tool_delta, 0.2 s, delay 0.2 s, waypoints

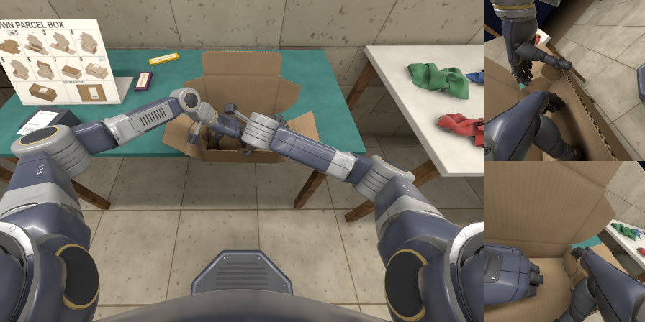R 64 521 415, -15 98 16, 59 -4 81, 96, tips 13 -37 106, 21 130 107, 5 131 108, -13 130 104, -31 125 83. L -41 572 431, 1 99 11, -100 1 2, 86, tips 14 4 124, 21 -96 125, 4 -96 125, -12 -98 122, -28 -97 106. Base. Head 0 58. Camera 1368, 0 85 53, 100 0 0

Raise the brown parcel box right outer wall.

R502500508501499505500t503501501i500500500m499495503r500500500 L501502511499500501498t500497500i500501501m500500500r500500500l500499500 B500500500 E499500
